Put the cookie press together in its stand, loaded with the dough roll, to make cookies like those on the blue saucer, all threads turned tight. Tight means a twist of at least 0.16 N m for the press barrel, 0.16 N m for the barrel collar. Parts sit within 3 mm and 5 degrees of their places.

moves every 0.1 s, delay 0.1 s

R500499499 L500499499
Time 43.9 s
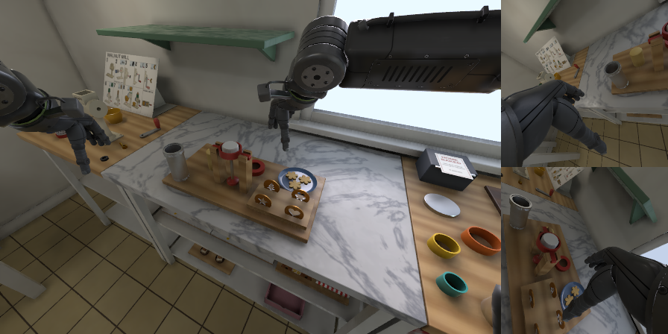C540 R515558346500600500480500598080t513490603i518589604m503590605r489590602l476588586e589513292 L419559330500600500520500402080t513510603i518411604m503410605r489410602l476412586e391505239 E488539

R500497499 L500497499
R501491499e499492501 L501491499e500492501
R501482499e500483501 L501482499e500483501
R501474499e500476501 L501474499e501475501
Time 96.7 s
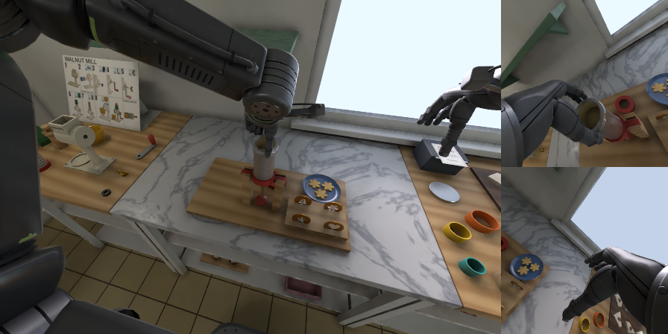C546 R584555323500600500525500597080t513490603i518589604m503590605r489590602l476588586e617518235 L507573339501600501507501400064t513499605i520422606m505422606r492466555l482467550e439499300 E514546

L499499499500503500500t500495500i500504500m500505500
L498499499500515500500t499500500i500504500m500505500
L498500499500529500500t500494500i500502500m500503499e473509503
L499500499500544500500t501477498i499508500m500509498r500500498l500499499
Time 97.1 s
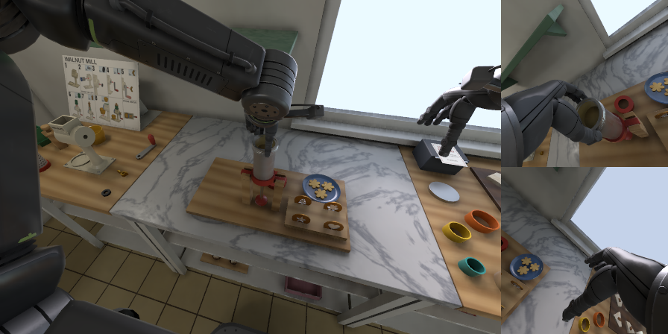C546 R584555323500600500525500597080t513490603i518589604m503590605r489590602l476588586e617518235 L507573339501600500501500400058t513496604i520426606m505426606r492466555l482467550e438500300 E514546

L499500499500552500500t502462493i499515499m500515497l501500498
L498500499500555500500t502459490i498519498m500519496r500500497l501500498e458530508
L498499500501553500500t502460489i498521497m500521495l501500498
L499499500501550499500r500500498l500500498
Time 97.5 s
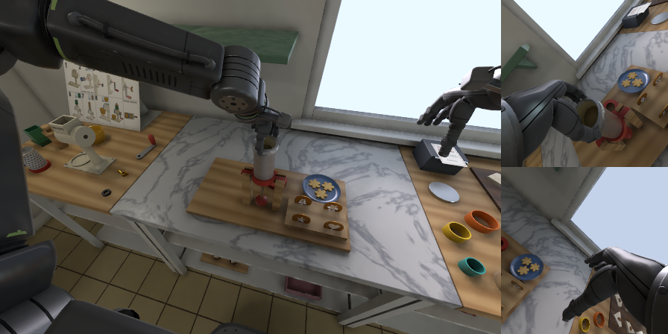C546 R585555323500600500525500597080t513490603i518589604m503590605r489590602l476588586e617518235 L508573339500600499445499417054t513493605i520426605m504426605r492466553l483467548e424508302 E514546

L499499500501547499500r500500498l500500498
L499500500500547499500r500500498l500500498
L499500500500548499500
L500499500500546499500r500500498l500500498e505534518
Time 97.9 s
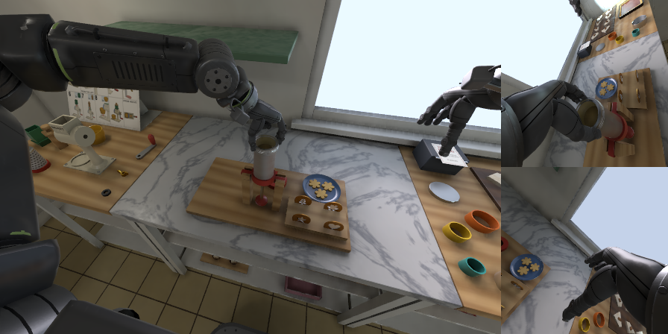C546 R585555323500600500525500597080t513490603i518589604m503590605r489590602l476588586e617518235 L507573339499600501407500463054t514493605i520427605m504426605r492466551l482467546e416520307 E514546

L500499499500541499500
L500499498500528499500t498461489r500499498l500499499
hold
L500499498499505499500t494460489i500521498m502519496l500499499
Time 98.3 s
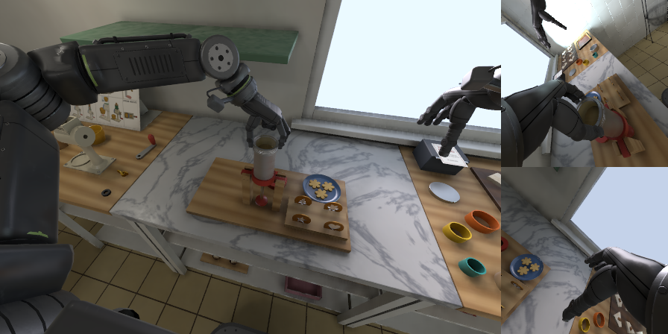C546 R584555323500600500525500597080t513490603i518589604m503590605r489590602l476588586e617518235 L507573339500600501401500512053t518493605i519426605m503427605r492466549l482467544e417530312 E514546

hold
Lt493460489r499499499l500499499
L501499499500501500500t494469494i500516499m501515497
Lt497489499i500505500m501505499r501500500
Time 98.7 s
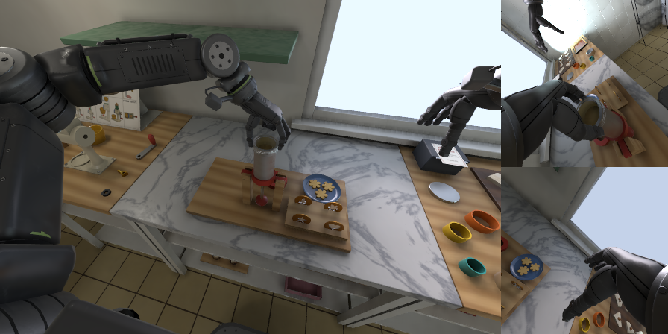C546 R585555323500600500525500597080t513490603i518589604m503590605r489590602l476588586e617518235 L507573339501600500401501515054t518493605i519426605m504427605r492465548l482465543e418531312 E514546

L500499498500501500500t500501500i500499500m500499500r501501501l500501501
Lt500501500
L500497498t500501500i500498500m500498500
L500487499t499500500i500498500m500498500
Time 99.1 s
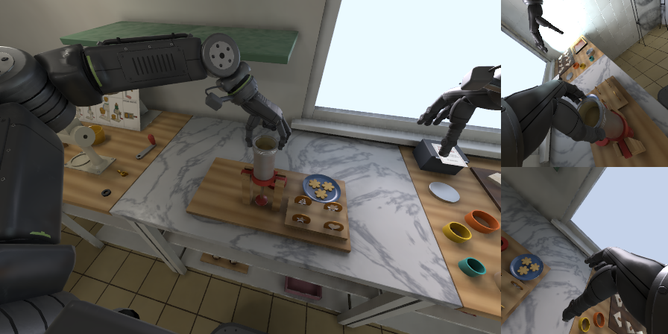C546 R584555323500600500525500597080t513490603i518589604m503590605r489590602l476588586e617518235 L507573339501600500401501515058t519497605i519425605m503426605r493466548l482466544e418531312 E514546

L503476498502501500500t499504500i500495500m500495500e506488498
L519477492507502501500t496511499i500493500m501490500r499500503l500501503e517481500
L538486485514503502500t495508500i500493500m501493500r499501503e528477502
L553499480519504502500t496503500i500497500m501497500e540476504
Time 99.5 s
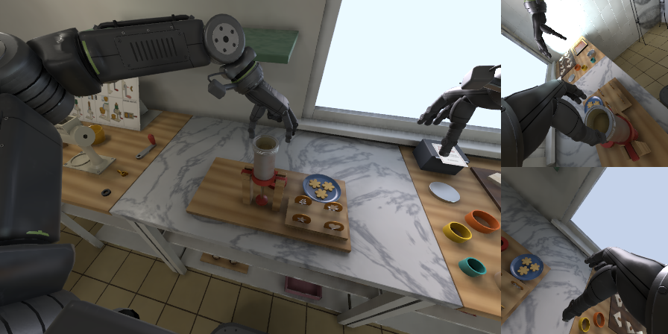C546 R585555323500600500525500597080t513490603i518589604m503590605r489590602l476588586e617518235 L511566338500600505401499517072t517504604i519419605m504418605r492466550l482467545e420527312 E514546

L561507478521505502500i501501500m501501500r500500502e549476503
L563511477522505502500t499498500r500500502l501500501e555474499
L563513477522505502500e561474495
L562515477522505501500t499499500r500500502l500500501e566476490
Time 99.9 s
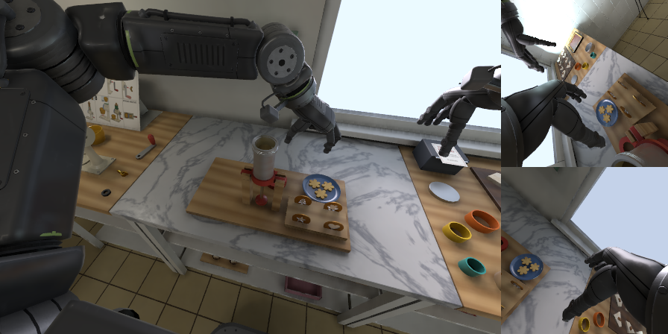C546 R584555323500600500525500597080t513490603i518589604m503590605r489590602l476588586e617518235 L533568332497595530403490521073t514504605i520418605m505418605r492466553l482467547e436518313 E514546

L560519478522505501500l500500501e568480486
L552525481519504501500r500500502l500500501e563488485
L542530484515504501500l500500501e555497487
L529532489511503500500l500500501e541508494
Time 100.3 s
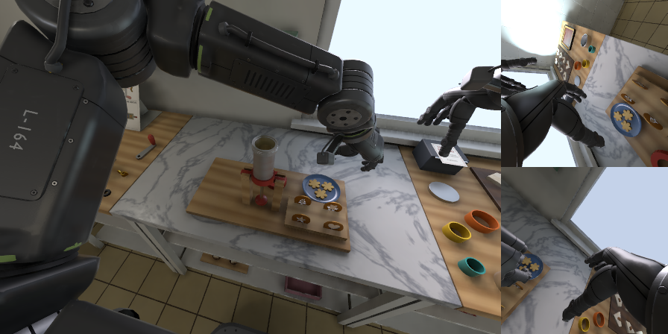C546 R584555323500600500525500597080t513490603i518589604m503590605r489590602l476588586e616518235 L553576326497585553404482523072t513503605i520418605m505418605r492466555l482467548e459511308 E514546

L518533493507502500500l500500502e527518503
L510534496505501499500e519523508
L506534497503501499500e513528512
L504535497e509533514
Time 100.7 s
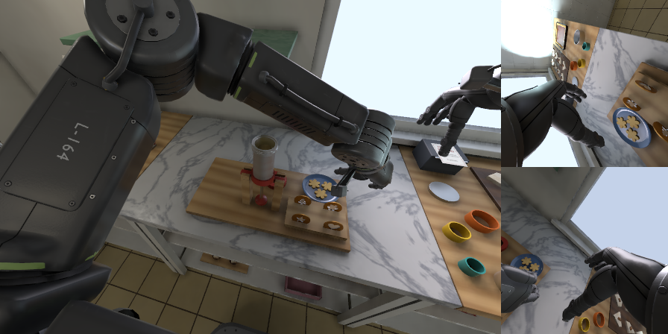C546 R584555323500600500525500597080t513490603i518589604m503590605r489590602l476588586e616518235 L560588324498580560405480523072t513503605i520418605m505418605r492466555l482467550e471515308 E514546

L502535498e505538516
L500535499e503538515
L499534499e503533511
L498534499e504533509
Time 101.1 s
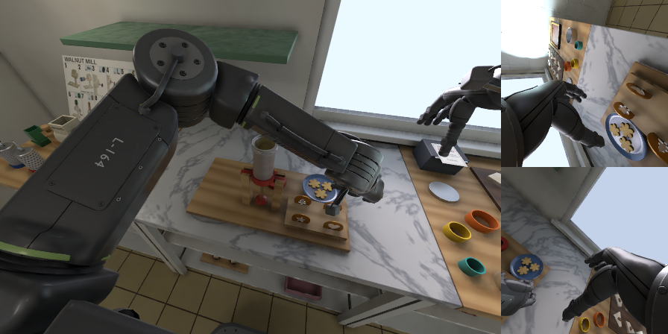C546 R584555323500600500525500597080t513490603i518589604m503590605r489590602l476588586e616518235 L562599323498579561405480524072t513503605i520418605m505418605r492466555l482467550e474527313 E514546

L498534499e502537509
L498533499e501536508
L499529499
L499518499
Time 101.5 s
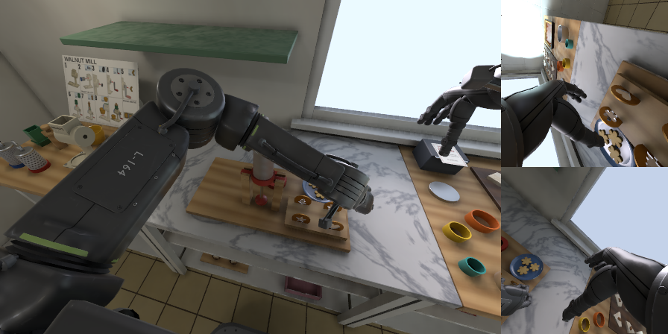C546 R584555323500600500525500597080t513490603i518589604m503590605r489590602l476588586e616518235 L561612323498579561405480524072t513503605i520418605m505418605r492466555l482467550e474539316 E514546

hold
hold
hold
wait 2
Lt500501500i499499500m500505499
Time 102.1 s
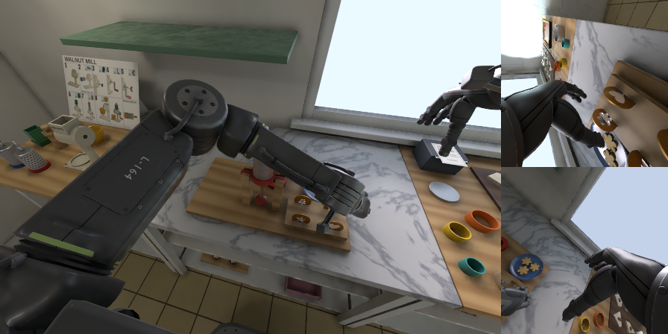C546 R584555323500600500525500597080t513490603i518589604m503590605r489590602l476588586e616518235 L562616323499579561405480524072t513503605i520418605m505418605r492466555l482467550e475543317 E514546

Lt500503500i497496500m499523493
Lt500505499i494494499m499540476
Lt500506499i494495499m500537463
Lm500521469
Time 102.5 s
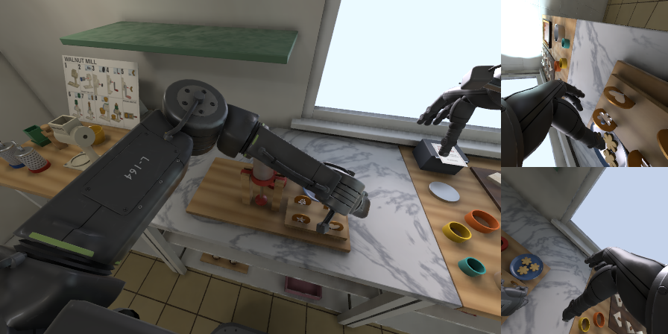C546 R584555323500600500525500597080t513490603i518589604m503590605r489590602l476588586e616518235 L562616323499579561405480524062t513507604i516413605m505451590r492466555l482467550e475543317 E514546

Lm501506481
Li499498499
Lm500500496
hold
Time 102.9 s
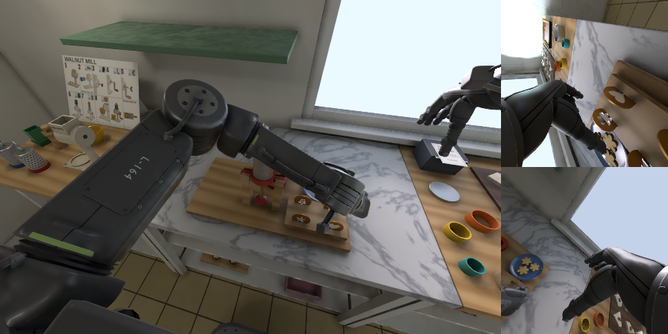C546 R584555323500600500525500597080t513490603i518589604m503590605r489590602l476588586e616518235 L562616323499579561405480524059t513510603i513413605m505463563r492466555l482467550e475543317 E514546

Lm500500499
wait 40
L498506502t500491501i500505500
L498512505i500505500
L498516508i500504500
L498516509t500495500i500500499
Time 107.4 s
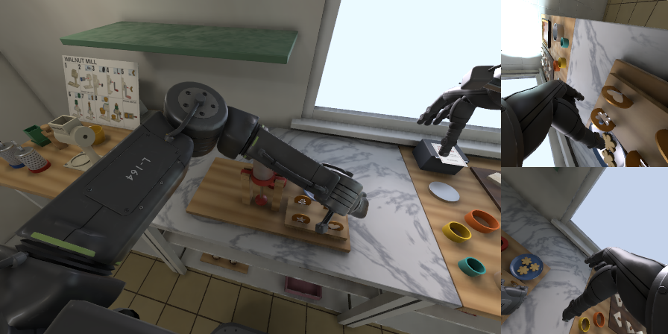C546 R584555323500600500525500597080t513490603i518589604m503590605r489590602l476588586e616518235 L561618324498579561405480524052t513506604i513418606m505463562r492466555l482467550e475545317 E514546

L498514508t500496500i500498498
L498513507
L498511506
L499511506i500503499
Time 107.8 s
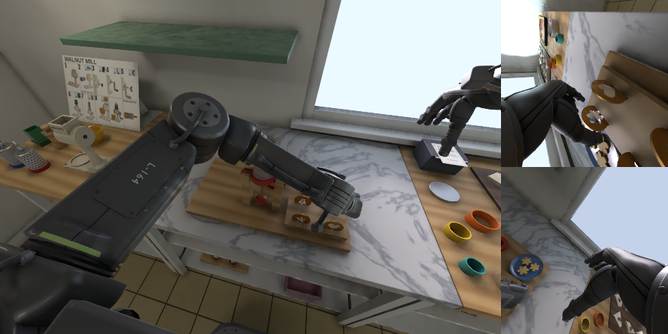C546 R584555323500600500525500597080t513490603i518589604m503590605r489590602l476588586e616518235 L561624327498579561405480524043t513498604i513421606m505463562r492466555l482467550e475549317 E514546

Lt500495501i500505501l501500499e500511501
L499503501t500499500i500503500l501500500
hold
L498500500t500500499i500502500
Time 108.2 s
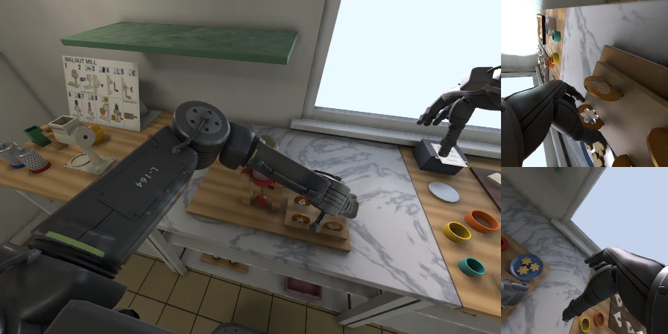C546 R584555323500600500525500597080t513490603i518589604m503590605r489590602l476588586e617518235 L561627329499579561405480524040t513496605i513424605m505463562r492466555l482467550e474553318 E514546

Lt500497500i500506500
Lt500496500
Lt500495500i500505500
Li500505500
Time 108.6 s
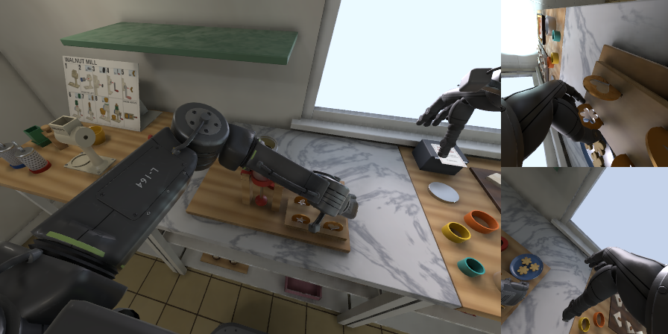C546 R584556323500600500525500597080t513490603i518589604m503590605r489590602l476588586e617518235 L561628329499579561405480524035t513494604i513429605m505463562r492466555l482467550e474553318 E514546

Lt500501500i500505500
Lt500501500i500501500
Lt500494500i500504500l500500499
Lt500488500i500508500m500500497r500500498l500500498
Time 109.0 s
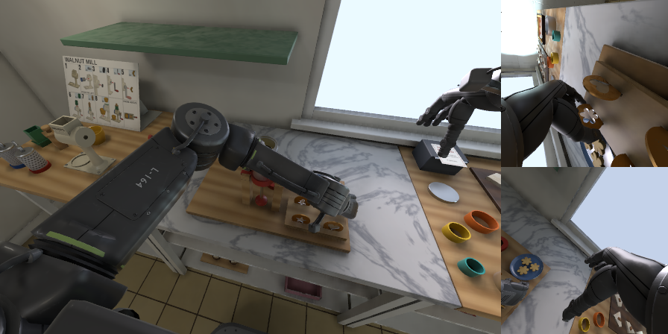C546 R584556323500600500525500597080t513490603i518589604m503590605r489590602l476588586e617518235 L561628329499579561405480524034t513494604i513432605m505463562r492466555l482467550e474553318 E514546

hold
Lt500490499i501510499r500500497l501500498
L499498499m500500497l501500498
L499496499r500500498
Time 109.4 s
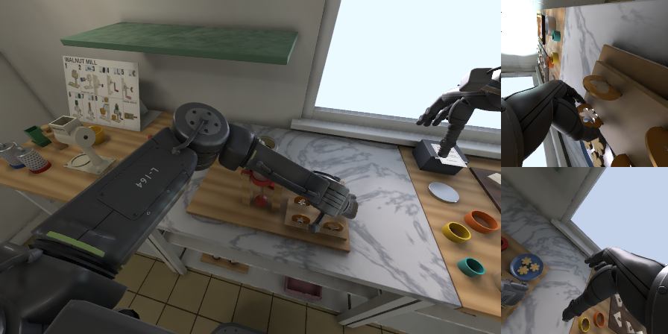C546 R584556323500600500525500597080t513490603i518589604m503590605r489590602l476588586e617518235 L561628329499579561405480524031t513491605i512432606m505463560r492466553l482467548e474553318 E514546

L499495499m500500497r500500498l500500498
L499495500
L499496500i501509499m500500498r500500498l500500498
hold
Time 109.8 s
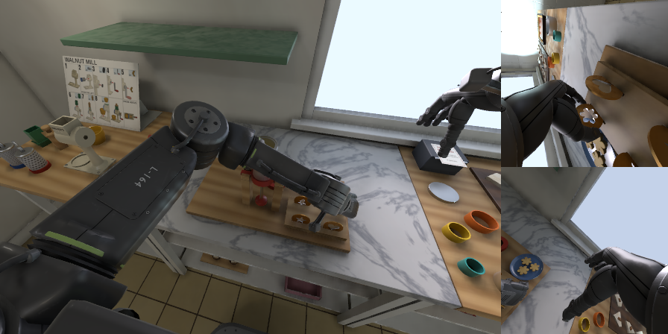C546 R584556323500600500525500597080t513490603i518589604m503590605r489590602l476588586e617518235 L561627329499579561405480524031t513491604i513433605m505463557r492467551l483467546e474552318 E514546

Lm500500498r500499498l500499498
hold
hold
L499496499m500499499r499499499l500499499
L499491499
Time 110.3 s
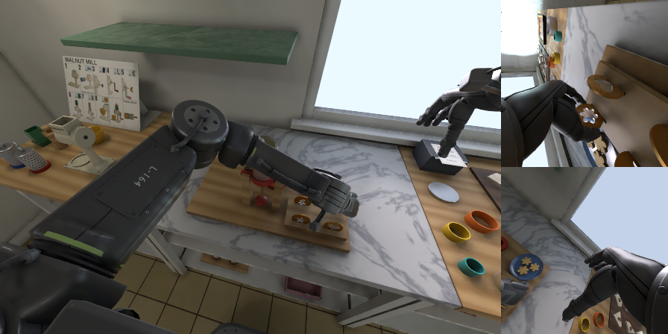C546 R584556323500600500525500597080t513490603i518589604m503590605r489590602l476588586e617518235 L561626329499579561405480524031t513491604i513433605m505463554r492466548l482466544e474552318 E514546

L499484499
L498477499499499500500
L497468500495497499500m500500499r500499499
L495461501489495498500
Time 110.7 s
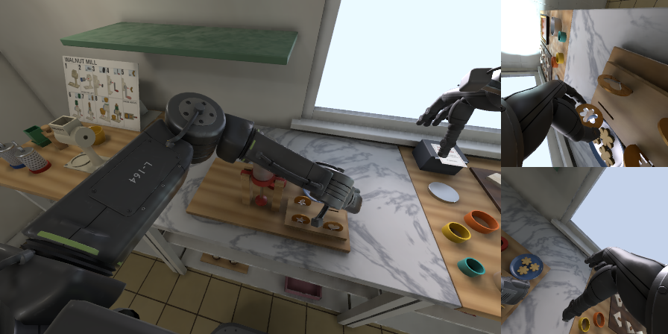C546 R584556323500600500525500597080t513490603i518589604m503590605r489590602l476588586e617518235 L561621329498579561405480524031t513491604i513433605m505462553r491465548l482465543e473549318 E514546

L494453502483492497500e484474501
L492448503478490497500e481476501
L491444504476488496500e480480501
L491442504474488496500
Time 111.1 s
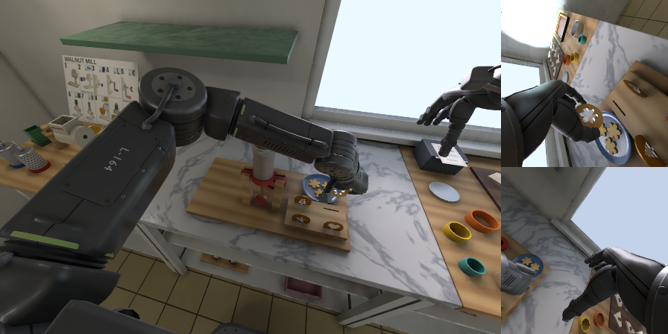C546 R584555323500600500525500597080t513490603i518589604m503590605r489590602l476588586e617518235 L559603330496591541402488517031t513491604i513433605m505462552r491464547l482465543e468539318 E514546

L490441504474488495500
L489442504474488495500
L485444505473488495500
L479448506473488496500e482498502
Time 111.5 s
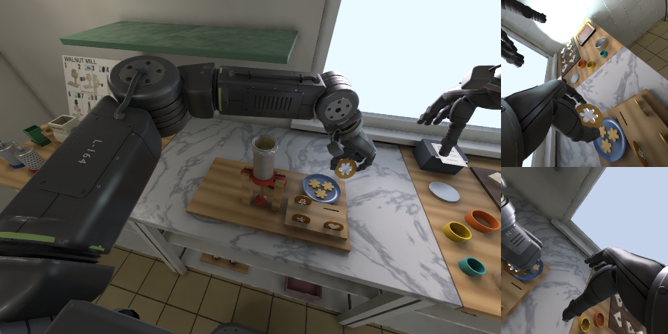C546 R584555323500600500525500597080t513490603i518589604m503590605r489590602l476588586e617518235 L556582330497599510400497504031t513491604i513433605m505462552r491464547l482465543e461535319 E514546

L469454508474488496500e474498502
L459462510475488496500e464501502
L448473512477489496500e455507502
L440483513478490497500e451513501
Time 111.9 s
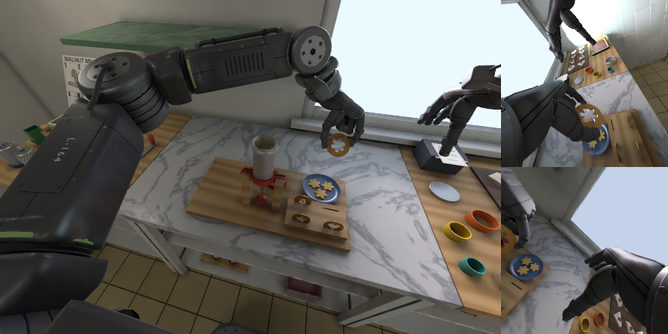C546 R584555323500600500525500597080t513490603i518589604m503590605r489590602l476588586e616518235 L545566333504597478401501489031t513491604i513433605m505462552r491464547l482465543e451534320 E514546

L435492514481491497500e448515498
L433498514483492498500e447516494
L437501512485494498500e453515492
L444502510487495498500t501490500i500509499
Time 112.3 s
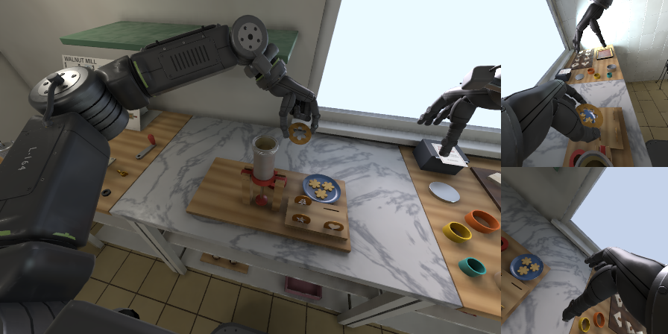C546 R584555323500600500525500597080t513490603i518589604m503590605r489590602l476588586e617518235 L525563336511590459402502478031t513491604i513433605m505462552r491464547l482465543e432539319 E514546

L458505508490496499500
L471507505493497500500
L485506502
hold
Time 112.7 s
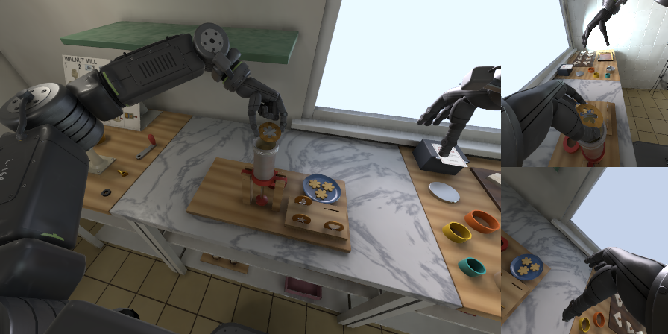C546 R585555323500600500525500597080t513490603i518589604m503590605r489590602l476588586e617518235 L508564340516583447404501472031t513491605i512433605m505462552r491464547l482465543e420544316 E514546

hold
hold
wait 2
L499505498
L498511497
